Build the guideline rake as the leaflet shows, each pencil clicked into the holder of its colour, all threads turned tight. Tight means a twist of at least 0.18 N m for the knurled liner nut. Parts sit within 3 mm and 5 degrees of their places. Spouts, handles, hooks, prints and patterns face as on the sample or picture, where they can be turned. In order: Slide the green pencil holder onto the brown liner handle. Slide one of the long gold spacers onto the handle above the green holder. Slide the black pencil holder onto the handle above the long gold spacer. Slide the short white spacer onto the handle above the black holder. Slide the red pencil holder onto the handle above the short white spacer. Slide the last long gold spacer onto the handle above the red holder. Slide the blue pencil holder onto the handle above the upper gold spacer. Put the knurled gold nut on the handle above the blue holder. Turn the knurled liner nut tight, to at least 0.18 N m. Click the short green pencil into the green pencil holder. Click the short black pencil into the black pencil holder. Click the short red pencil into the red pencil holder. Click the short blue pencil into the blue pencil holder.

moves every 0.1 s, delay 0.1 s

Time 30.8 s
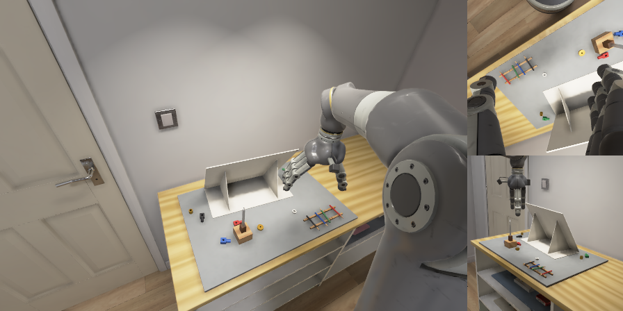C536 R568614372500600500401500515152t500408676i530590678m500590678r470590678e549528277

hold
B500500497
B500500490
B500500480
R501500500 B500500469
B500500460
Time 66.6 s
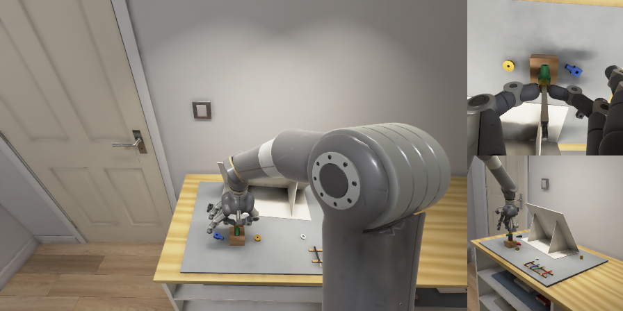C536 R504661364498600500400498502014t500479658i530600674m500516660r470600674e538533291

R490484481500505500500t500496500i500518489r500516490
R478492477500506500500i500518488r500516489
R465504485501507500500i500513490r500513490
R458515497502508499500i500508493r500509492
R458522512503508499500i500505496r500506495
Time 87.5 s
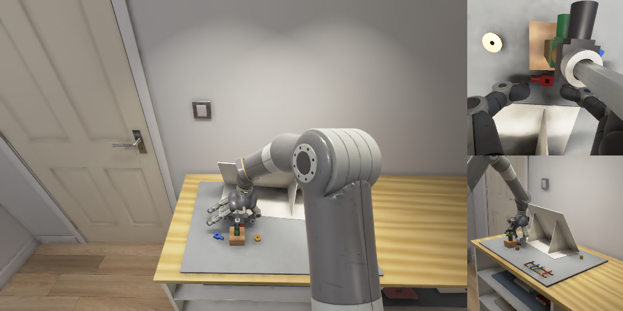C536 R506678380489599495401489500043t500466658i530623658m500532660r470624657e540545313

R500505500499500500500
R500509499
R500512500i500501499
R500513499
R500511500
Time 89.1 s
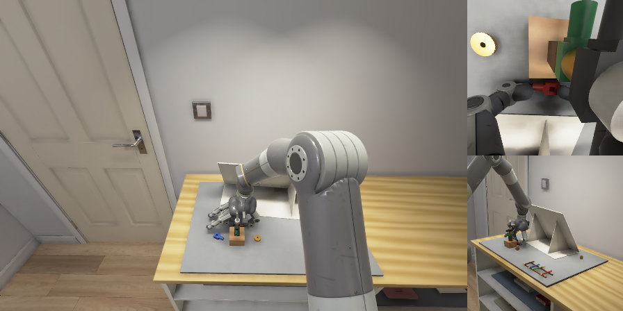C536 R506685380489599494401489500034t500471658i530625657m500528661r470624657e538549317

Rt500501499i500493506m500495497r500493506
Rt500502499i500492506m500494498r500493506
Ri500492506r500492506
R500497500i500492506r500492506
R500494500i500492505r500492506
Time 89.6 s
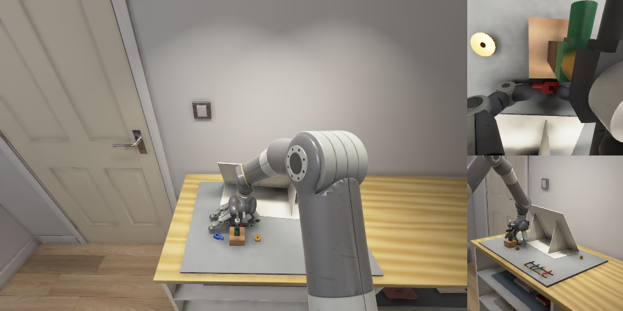C536 R506685380489599494401489500033t500470657i530614665m500527660r470615665e538549316

R500491500t500503499i500492505r500492505
R500488500i500492505r500494504
R500486500i500493504r500495503
R500486500i500494504r500495503
R500492500
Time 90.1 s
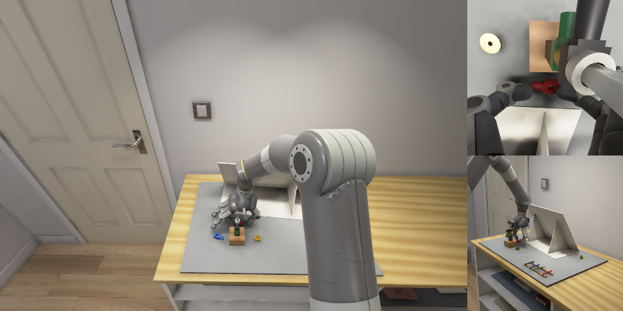C536 R506679380489599494401489500033t500470658i530603672m500527660r470605672e539546313

R500497500
hold
hold
R502490499500503500500
R503480497500507500500
R505474494500515500500
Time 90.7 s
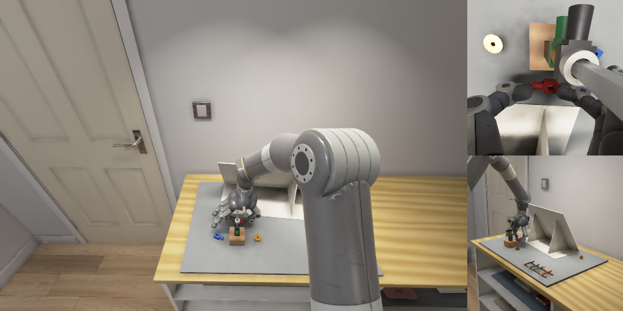C536 R507675380489599495401489504033t500470658i530601674m500527660r470603673e539543309

R507473492500524500500
R507470491499529500500
R508468489499531500500
R508468488500532500500
R508468487500532500500
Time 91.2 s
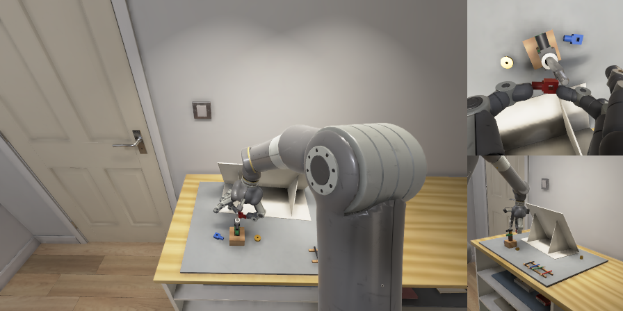C536 R511659375487599500415489551033t500470658i530601674m500527660r470603673e539534293

R506468487499532500500
R504468487499532500500
R500468487499532500500
R495469485499531500500
R488477486500528499500
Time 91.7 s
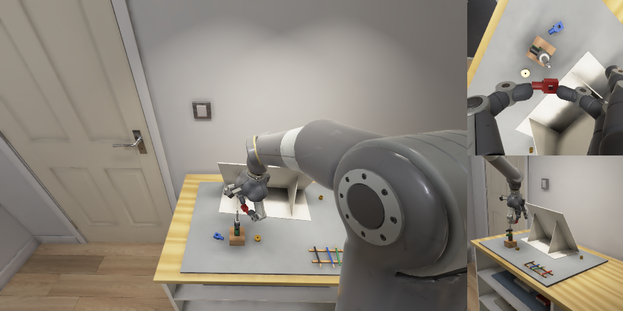C536 R512641368489599508460489591033t500470658i530601674m500527660r470603673e540528275

R483486488500524499500
R484496492499519500500
R488503496499514500500
R493504498499507500500
R497502499500502500500
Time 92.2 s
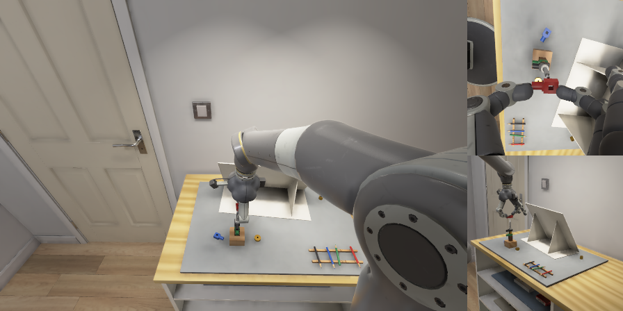C536 R505637363494599510496490599033t500470658i530601674m500527660r470603673e539527271

hold
hold
R501502501
R501505501
R501506500
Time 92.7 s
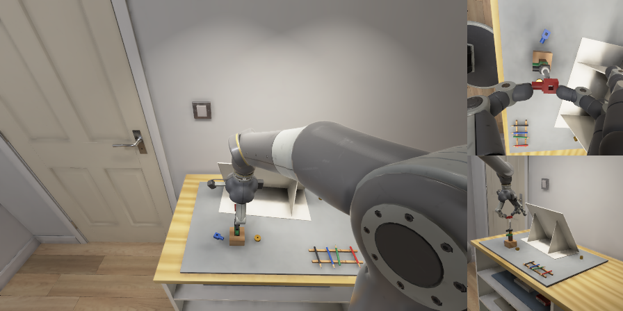C536 R505638363494599511497489599033t500470658i530601674m500527660r470603673e539527271

R500506499
R500506500
R500506500
R500507500
R500507500
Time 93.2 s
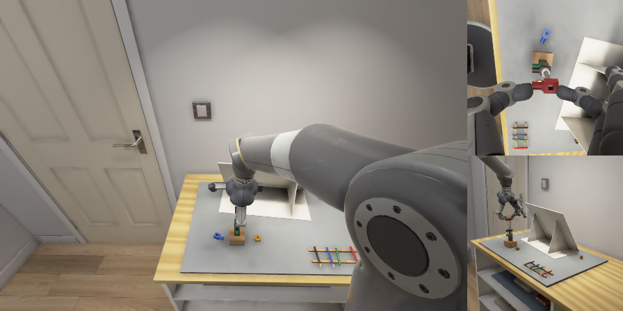C536 R505641363494599510497489599033t500470658i530601674m500527660r470603673e538527273

R500509500
R500511500
R500514500
R500516500
R501516500
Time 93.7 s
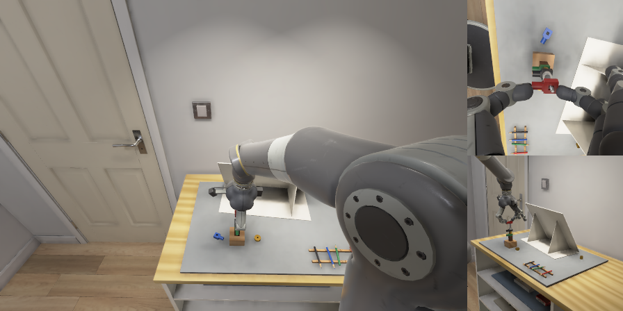C536 R505647363494599510497489599033t500470658i530601674m500527660r470603673e537528276

R501514500
R500510500
R500507500
R500503500
hold
